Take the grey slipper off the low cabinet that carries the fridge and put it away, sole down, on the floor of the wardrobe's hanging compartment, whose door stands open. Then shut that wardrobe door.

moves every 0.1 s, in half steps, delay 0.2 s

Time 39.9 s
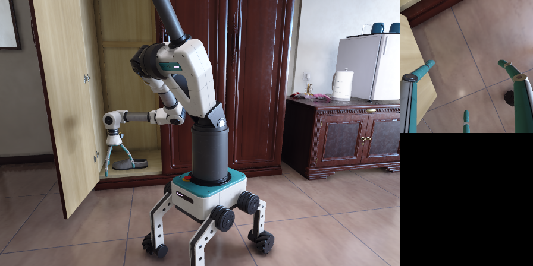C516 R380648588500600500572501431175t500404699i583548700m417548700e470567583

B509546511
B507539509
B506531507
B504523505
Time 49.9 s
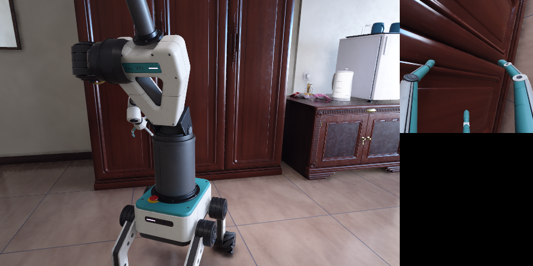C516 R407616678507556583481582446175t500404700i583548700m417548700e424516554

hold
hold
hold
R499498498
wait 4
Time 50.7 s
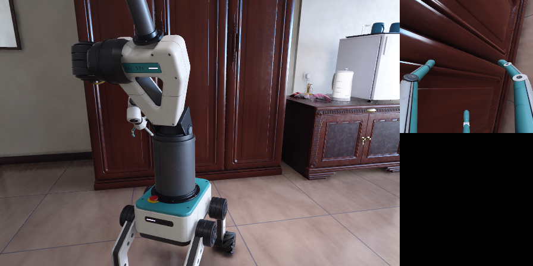C516 R407616678507556583481582446175t500404700i583548700m417548700e424516554

R489504480
R479506458
R466510435
R458508423
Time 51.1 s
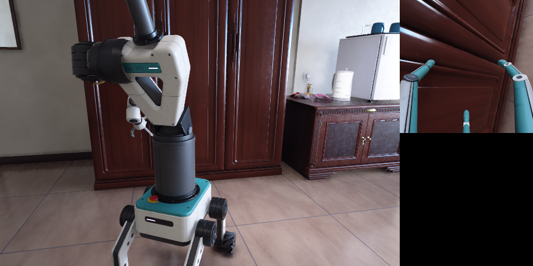C516 R405616675507556583481582446175t500404700i583548700m417548700e425514554

R452510413
R451512408
R454510414e506488501
R460510422e498492501
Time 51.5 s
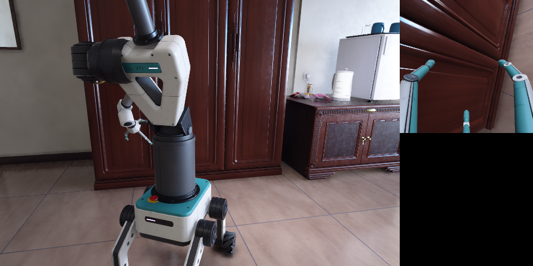C516 R397618661507556583481582446175t500404700i583548700m417548700e430510554

R466510435e494496502
R474508449
R483504470
hold
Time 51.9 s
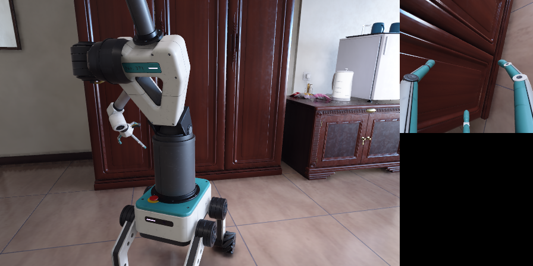C516 R391620649507556583481582447175t500404700i583548700m417548700e430509554

hold
hold
R502500499
hold
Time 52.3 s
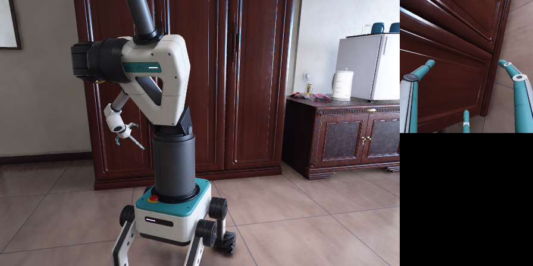C516 R390620647507556583481582447175t500404700i583548700m417548700e430509554

hold
hold
hold
hold
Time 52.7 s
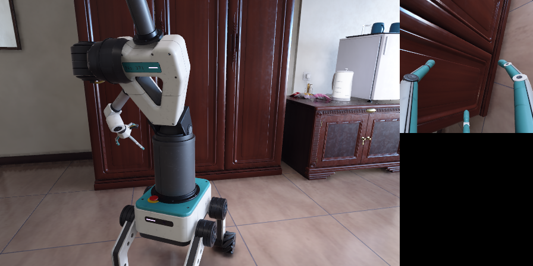C516 R390621647507556583481582446175t500404700i583548700m417548700e430509554

hold
hold
hold
hold
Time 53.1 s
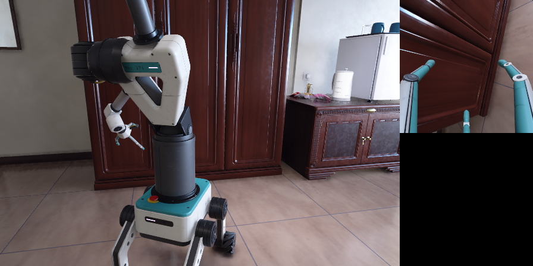C516 R390621647507556583481582446175t500404700i583548700m417548700e430509554

done
